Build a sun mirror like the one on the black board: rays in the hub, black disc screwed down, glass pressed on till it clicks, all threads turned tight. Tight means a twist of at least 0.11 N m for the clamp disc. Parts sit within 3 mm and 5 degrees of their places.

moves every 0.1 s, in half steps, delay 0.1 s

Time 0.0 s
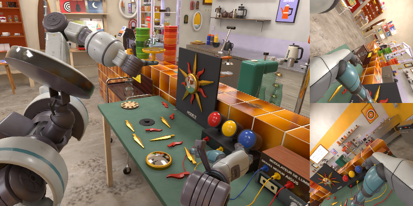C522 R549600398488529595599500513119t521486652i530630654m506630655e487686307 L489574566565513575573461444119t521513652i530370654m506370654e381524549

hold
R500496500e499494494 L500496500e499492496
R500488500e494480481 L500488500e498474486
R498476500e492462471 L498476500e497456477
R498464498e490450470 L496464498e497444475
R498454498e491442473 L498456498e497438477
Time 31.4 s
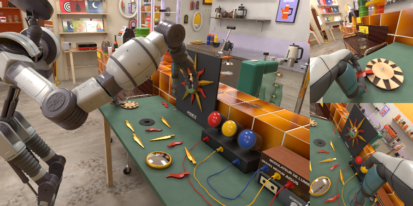C522 R532577478509599487558505581119t521486652i530630654m506630655e426580427 L433672661542590512515507401010t525464633i526423636m509444580e308669645

L500506496506490497500t500496499
L500506496508490497500
L500508496508490497500m500501501e505506474
L499508496506488497500e505508462
L500510496504492499500e502508468
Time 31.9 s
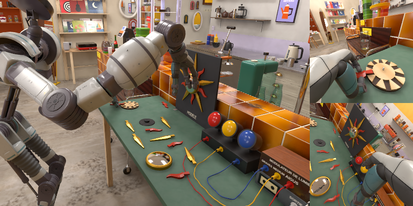C522 R532577478509599487558505581119t521486652i530630654m506630655e427580427 L433673660543588520522511403009t525464633i526423636m509444581e309671638

L500516498504496499500e498504484
L500518502e495500495
L500514500e496500498
Le500498500
Lt501495498m500500499
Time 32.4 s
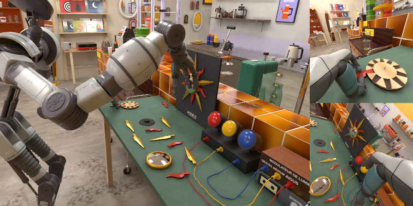C522 R532577478509599487558505581119t521486652i530630654m506630655e427580427 L433676660544586525526514405009t525464633i526423636m509445582e308672634

Li501505499m500499498
Lt500494497i501506498
Lt500493498m500499498
L500504502t500492497i501507497
hold
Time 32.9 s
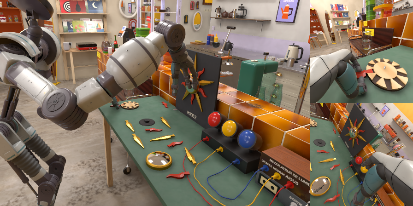C522 R532577478509599487558505581119t521486652i530630654m506630655e426580427 L433676660544586525526514405010t526464633i526423636m509444579e308672634

hold
L500496500
L500488500
L500484500t500493498i501506498
L500486500t500495498i500504499
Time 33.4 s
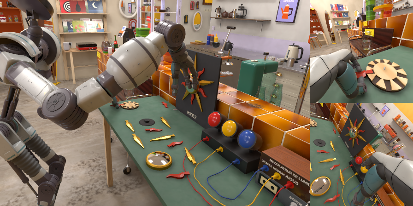C522 R532577478509599487558505581119t521486652i530630654m506630655e427580427 L433675660544587524526514404010t525464633i526423636m509444579e309672634

L500492500t500496499i500503499m500500501
Lm500501502
hold
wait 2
L502500500500498498500
L504500500501498494500
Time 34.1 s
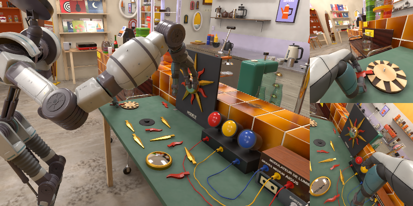C522 R532577478509599487558505581119t521486652i530630654m506630655e427580427 L433673660544587524526514404009t525463633i526423636m509445581e310672634

L504500499503500490500
L504502499505500491500
L502508498
L500512500
L500512500
